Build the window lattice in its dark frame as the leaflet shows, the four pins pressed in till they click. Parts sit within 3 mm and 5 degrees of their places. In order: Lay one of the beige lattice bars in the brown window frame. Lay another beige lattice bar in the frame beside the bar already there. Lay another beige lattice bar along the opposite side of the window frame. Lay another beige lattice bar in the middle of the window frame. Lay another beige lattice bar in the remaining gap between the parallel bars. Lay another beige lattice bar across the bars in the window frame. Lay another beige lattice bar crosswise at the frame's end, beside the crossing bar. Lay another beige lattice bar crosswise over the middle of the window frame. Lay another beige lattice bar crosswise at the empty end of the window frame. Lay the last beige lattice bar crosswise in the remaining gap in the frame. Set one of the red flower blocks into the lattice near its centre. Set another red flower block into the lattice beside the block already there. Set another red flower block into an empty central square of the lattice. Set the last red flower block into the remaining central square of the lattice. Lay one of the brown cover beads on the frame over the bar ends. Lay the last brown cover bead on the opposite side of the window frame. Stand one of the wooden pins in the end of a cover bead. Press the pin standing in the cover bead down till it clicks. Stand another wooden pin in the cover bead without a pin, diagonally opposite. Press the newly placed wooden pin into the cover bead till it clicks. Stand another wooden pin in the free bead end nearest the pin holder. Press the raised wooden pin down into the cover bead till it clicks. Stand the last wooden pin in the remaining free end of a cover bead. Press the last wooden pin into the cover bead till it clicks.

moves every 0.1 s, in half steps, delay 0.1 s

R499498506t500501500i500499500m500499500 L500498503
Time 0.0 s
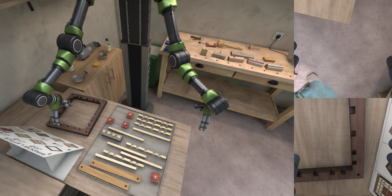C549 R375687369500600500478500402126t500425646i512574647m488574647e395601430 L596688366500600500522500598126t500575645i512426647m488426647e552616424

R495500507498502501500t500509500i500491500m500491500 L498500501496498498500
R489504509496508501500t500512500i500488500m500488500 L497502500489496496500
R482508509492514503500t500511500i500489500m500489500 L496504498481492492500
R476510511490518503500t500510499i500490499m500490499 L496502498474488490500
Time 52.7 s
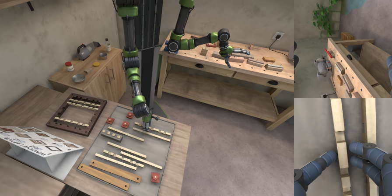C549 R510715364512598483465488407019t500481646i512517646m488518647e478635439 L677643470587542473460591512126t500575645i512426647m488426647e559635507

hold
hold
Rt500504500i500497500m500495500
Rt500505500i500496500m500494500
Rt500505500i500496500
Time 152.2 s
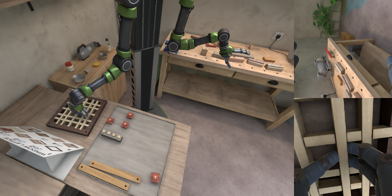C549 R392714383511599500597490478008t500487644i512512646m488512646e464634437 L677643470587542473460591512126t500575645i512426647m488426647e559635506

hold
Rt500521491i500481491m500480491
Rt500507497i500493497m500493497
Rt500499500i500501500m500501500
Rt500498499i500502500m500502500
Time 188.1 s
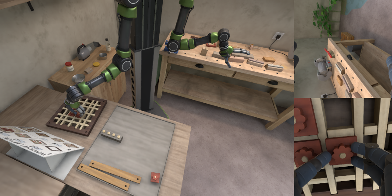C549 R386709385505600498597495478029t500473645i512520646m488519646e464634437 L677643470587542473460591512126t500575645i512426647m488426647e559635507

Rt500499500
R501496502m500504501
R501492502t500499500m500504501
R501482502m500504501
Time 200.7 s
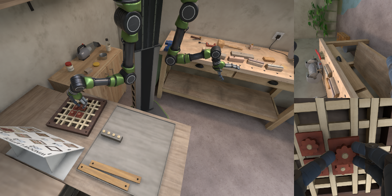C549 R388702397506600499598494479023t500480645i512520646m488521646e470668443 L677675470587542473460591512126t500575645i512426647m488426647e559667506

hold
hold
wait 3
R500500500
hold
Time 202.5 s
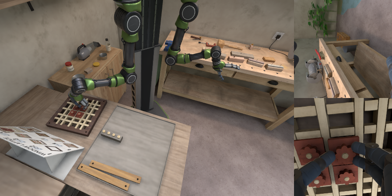C549 R388707398505600499597495478023t500480645i512520646m488521646e471668444 L677675470587542473460591512126t500575645i512426647m488426647e559667506

R501512502
R501510502
hold
R500502503
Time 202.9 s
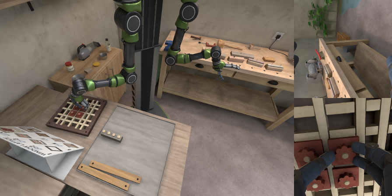C549 R388709398505600499597495478023t500480645i512520646m488521646e471668444 L677675470587542473460591512126t500575645i512426647m488426647e559667506

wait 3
Rt500511496i500491497m500490497
Rt500504499i500497499m500497499
Rt500499500i500501500m500501500
Rt500498500i500502500m500502500
Rt500496500i500503500m500503500
Rt500496500i500504500m500504500
Ri500503500
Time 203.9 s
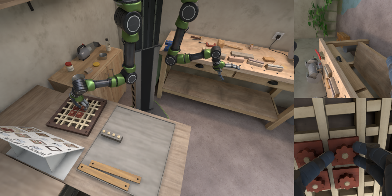C549 R388709399505600499597495478028t500478645i512523646m488523646e472668444 L677675470587542473460591512126t500575645i512426647m488426647e559667506

R500500500m500504500
hold
R500496500
R500492500m500500501
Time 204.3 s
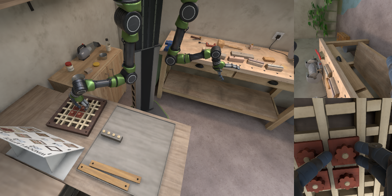C549 R388709398505600499597495478034t500475645i512525646m488526646e471668444 L677675470587542473460591512126t500575645i512426647m488426647e559667506

R498482501t500499500m500499500
R500470503
R500458503t500499500
R501450502t500499500m500499500
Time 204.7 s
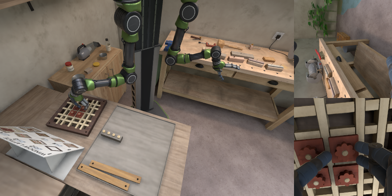C549 R388707398505600499597495478034t500474645i512525646m488526647e471668444 L677675470587542473460591512126t500575645i512426647m488426647e559667506

R501458502
R501472502
hold
R498494501
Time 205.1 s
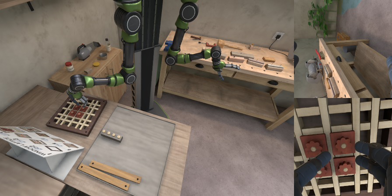C549 R388700398505600499597495478035t500474645i512525646m488526647e470668443 L677675470587542473460591512126t500575645i512426647m488426647e559667506

hold
hold
hold
B500500499
B500500489
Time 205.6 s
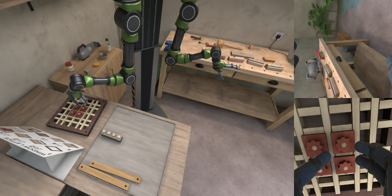C549 R388699398505600499597495478035t500474645i512525646m488525647e469668443 L677675470587542473460591512126t500575645i512426647m488426647e559667506

B500500471
B499501455
B499501450
B499501455
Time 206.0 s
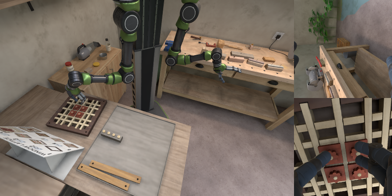C549 R381699408505600499596495471035t500474645i512525646m488525647e466667447 L675675458585542467461591515126t500575645i512426647m488426647e560667503

B500500470
hold
hold
hold
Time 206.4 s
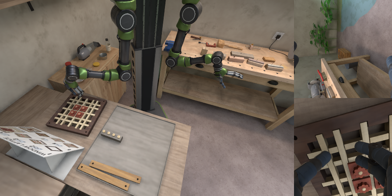C549 R374699421505600498592495462035t500474645i512525646m488525647e462667451 L671675443581541459463591519126t500575645i512426647m488426647e561667499

hold
hold
R509494488500494500500t500502500i500498500m500498500
R521492471499488498500
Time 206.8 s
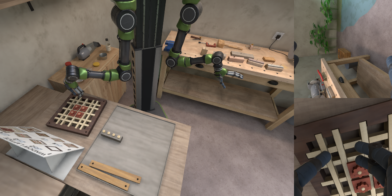C549 R374699421505600498593495462035t500474645i512525646m488525647e462668451 L671675444581542459463591519126t500575645i512426647m488426647e561667499

R538492448499480498500t500507498i500495499m500494499
R551498429499474498500t500503500i500498500m500498500
R563500412499466496500t500507498i500495499m500494499
R570502402499462496500t500498501i500501500m500501500
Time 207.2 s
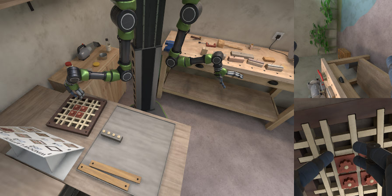C549 R380698413506600499596494472027t500478644i512522646m488522646e464668451 L671675444581542459463591519126t500575645i512426647m488426647e561667499

R573502395499460496500t500497501i500501501
R573504395499460496500
R571504393498460494500
R574504394498458494500
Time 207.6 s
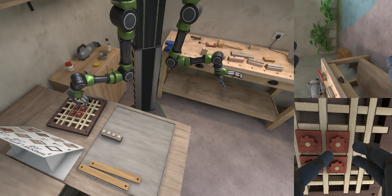C549 R392698395508600501600492495029t500477645i512522647m488522646e465668451 L671675444581542459463591519126t500575645i512426647m488426647e561667499

R574502394498458494500
R574502394499458496500
R573502392499460496500
R573502392499460496500
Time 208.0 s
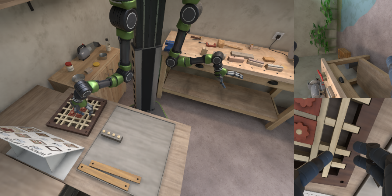C549 R405699377510599503597489520030t500476646i512523647m488522646e463667446 L671675444581542459463591519126t500575645i512426647m488426647e561667499

R573502392499460496500
R574502394501460494500
R574502394501460494500
R573500395501460494500
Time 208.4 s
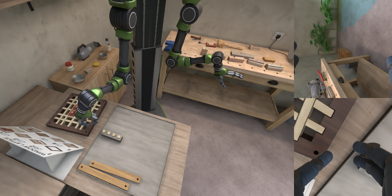C549 R418700358511599507590487543030t500476646i512523647m488522646e462666437 L671675443581542459463591519126t500575645i512426647m488426647e561667499

R573500395499460496500
R575500395499460496500
R574502394500458497500
R574500394502458496500
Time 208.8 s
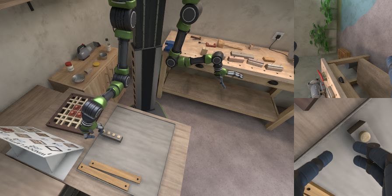C549 R431700339512599511576484563030t500476646i512523647m488522646e461663425 L671675443581542459463591519126t500575645i512426647m488426647e561667499

R574500394502460496500
R574500394502460496500
R574500394500460497500
R573500395500460497500
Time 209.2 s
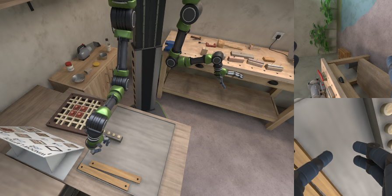C549 R444701320510598516558481579030t500476646i512523647m488522646e462656410 L671675443581542459463591519126t500575645i512426647m488426647e561667499

R572500401500462497500
R567502407502464499500
R555510424502470499500
R540518441499478498500
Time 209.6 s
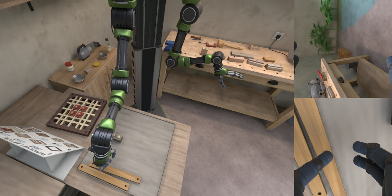C549 R457702303507598520537479590030t500476646i512523647m488522646e465645394 L671675443581542459463591519126t500575645i512426647m488426647e560667499

R524522466499486498500
R510520484
R503512498
hold
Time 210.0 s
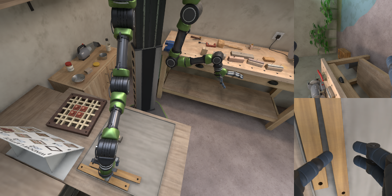C549 R462705294506598521527478594030t500476646i512523647m488522646e467637385 L671675443581542459463591519126t500575645i512426647m488426647e560667499

hold
hold
hold
hold
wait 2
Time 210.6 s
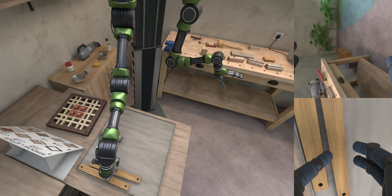C549 R462706294506598521527479594030t500476646i512523647m488522646e467637385 L671675443581542459463591519126t500575645i512426647m488426647e560667499

hold
R500504503
R500512503
R500522503
R500526503
R500524503
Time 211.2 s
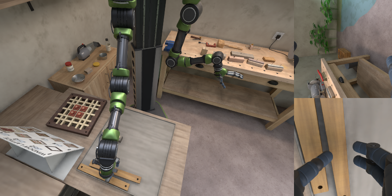C549 R462708294506598521527478594030t500476646i512523647m488522646e467637385 L671675444581542459463591519126t500575645i512426647m488426647e560667499

R500520503
R500512503
R500508503
R501502507
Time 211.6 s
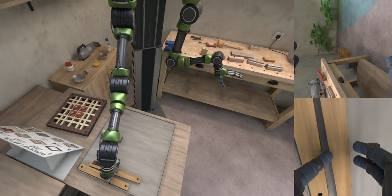C549 R462712295506598521527478594030t500476646i512523647m488522646e467636384 L671675443581542459463591519126t500575645i512426647m488426647e560667499

R501500512
R505498516
R505498516
R503494510
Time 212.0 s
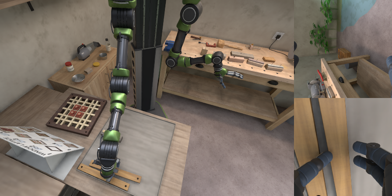C549 R462713296506598520527479594030t500476646i512523647m488522646e467638386 L671675443581542459463591519126t500575645i512426647m488426647e560667499

R501490504
R500480500
R500474500
R500478503490500503500
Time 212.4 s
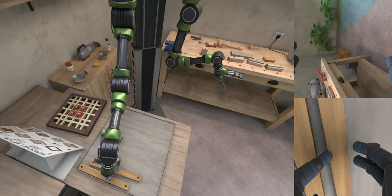C549 R463712297506598521527479594030t500476646i512523647m488522646e467639387 L671675444581542459463591519126t500575645i512426647m488426647e560667499

R501488507479500506500
R502498509473500508500
R503498508471500508500
hold
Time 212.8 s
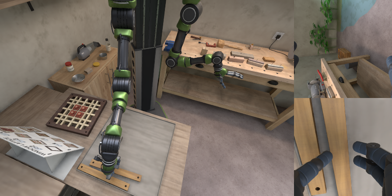C549 R463709297503599511528488595030t500476646i512523647m488522646e468645394 L671675443581542459463591519126t500575645i512426647m488426647e560667499

R500500503490500503500
hold
hold
R500498503
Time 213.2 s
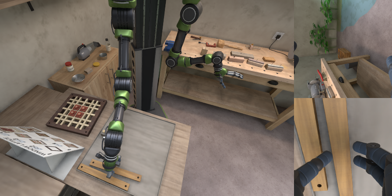C549 R463709297501600502528497596030t500476646i512523647m488522646e469649399 L671675444581542459463591519126t500575645i512426647m488426647e560667499

hold
hold
Rt500496500i500504500m500504501
R501502502500498500500i500505500m500505501
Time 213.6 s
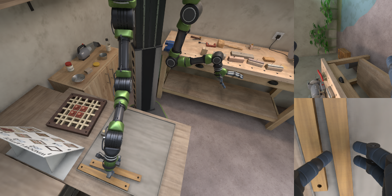C549 R463709297501600503528497596030t500476646i512523647m488522646e469649399 L671675444581542459463591519126t500575645i512426647m488426647e560667499

R501508502t500496500m500505500
R501514502
R500520503
R500524503
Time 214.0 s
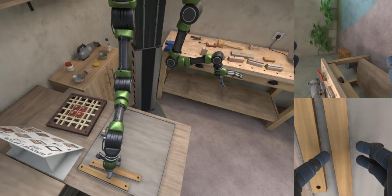C549 R463711297501600503527497596039t500472646i512527647m488527647e469649399 L671675443581542459463591519126t500575645i512426647m488426647e560667499

R500524503
R498518501
R498512501
R500506503
